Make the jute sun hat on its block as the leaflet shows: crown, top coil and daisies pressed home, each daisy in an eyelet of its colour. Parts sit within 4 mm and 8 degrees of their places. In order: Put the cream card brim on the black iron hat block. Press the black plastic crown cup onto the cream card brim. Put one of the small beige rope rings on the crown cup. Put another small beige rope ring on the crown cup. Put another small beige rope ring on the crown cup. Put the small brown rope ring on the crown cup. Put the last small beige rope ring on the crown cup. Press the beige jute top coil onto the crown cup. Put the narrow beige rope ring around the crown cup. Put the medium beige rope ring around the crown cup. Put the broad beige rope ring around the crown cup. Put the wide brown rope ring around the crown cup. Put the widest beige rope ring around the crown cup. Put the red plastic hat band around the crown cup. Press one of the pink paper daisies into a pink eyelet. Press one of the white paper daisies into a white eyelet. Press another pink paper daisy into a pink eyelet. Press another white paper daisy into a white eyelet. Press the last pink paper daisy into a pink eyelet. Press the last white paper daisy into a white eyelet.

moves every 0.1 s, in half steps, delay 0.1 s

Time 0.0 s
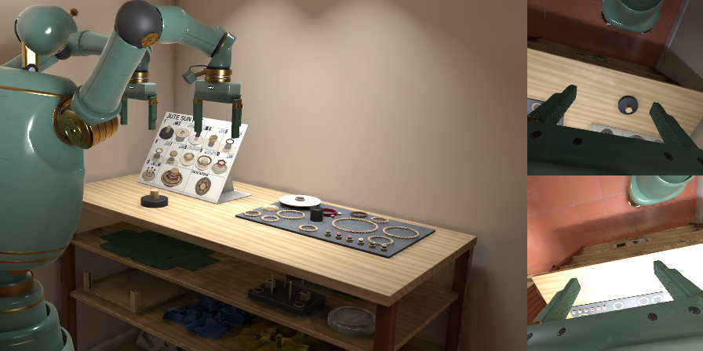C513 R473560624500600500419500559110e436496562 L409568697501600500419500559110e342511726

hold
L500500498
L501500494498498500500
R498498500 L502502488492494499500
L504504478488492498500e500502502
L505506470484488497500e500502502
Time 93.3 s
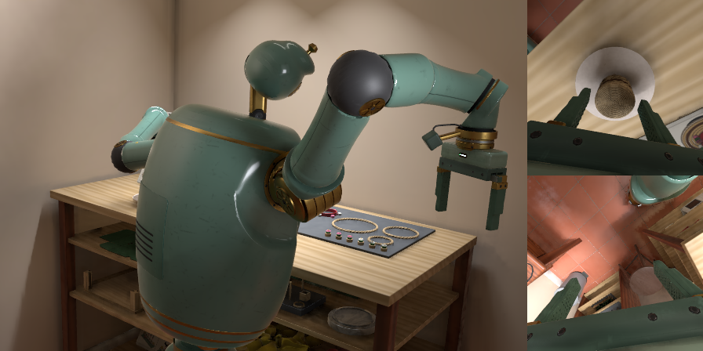C513 R593575508500600500453500588110e533514466 L413625745500600500494500600072e405587675

L500498500
L500486500
L504474499
L533464484
L565460469500500500515
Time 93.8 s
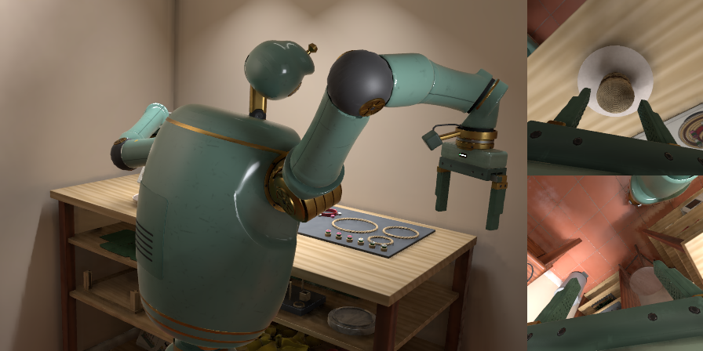C513 R593575508500600500453500588110e533514466 L416620744500600500494500600072e404584675

L587474457e486480489
L596490455e493488493
L600500453e496484499
L600500453e501482506
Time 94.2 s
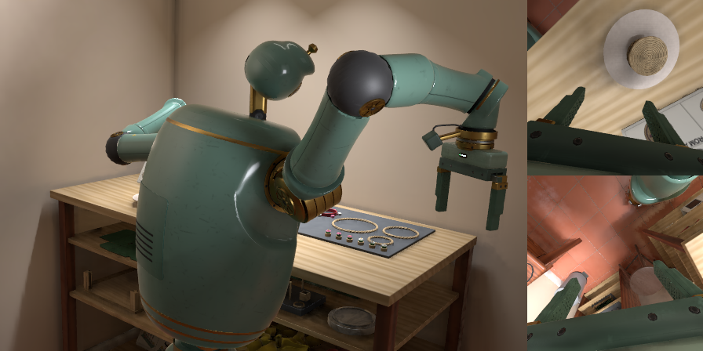C513 R593575508500600500453500588110e533514466 L436616735500600501493499600087e402580673

L600500451e509484516
L600502451e512484521
L602500454e521484530
L600498453e526484535
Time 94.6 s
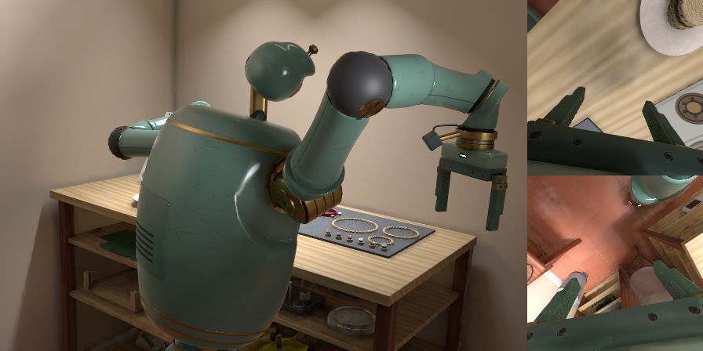C513 R593574508500600500453500588110e533514466 L457616725500600501493499600087e404576678

L600500451e531480540
L600500451e542480546
L600500453e548482550
L600502453e559486554
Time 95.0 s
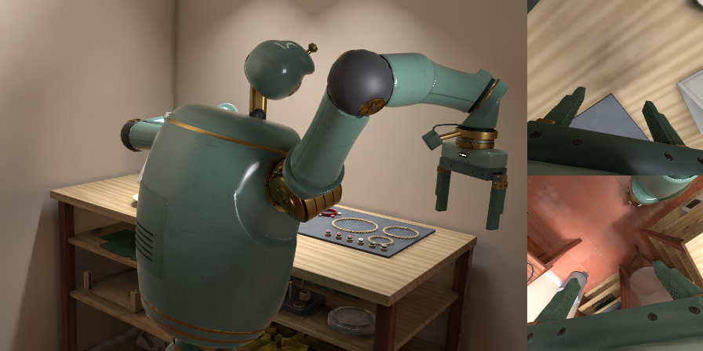C513 R593575508500600500453500588110e533514466 L482616714500600501493499600087e413572687

L602500454
L600498453
L600500453
L600500453
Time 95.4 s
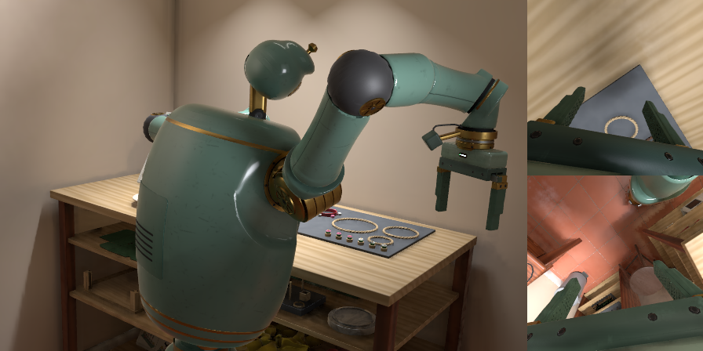C513 R593575508500600500453500588110e533514466 L500616705500600501493499600087e429568699

L600500453
L602498454
L602498454
L602498454
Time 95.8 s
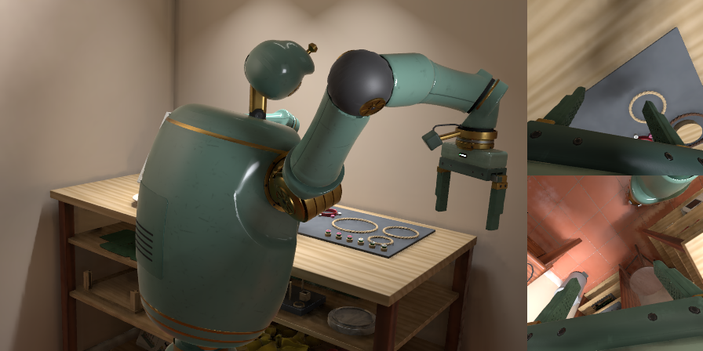C513 R593575508500600500453500588110e533514466 L522616695500600500494500600087e451564707

L600500453
L600500453
L602498454e609482494
L602498454e613486484
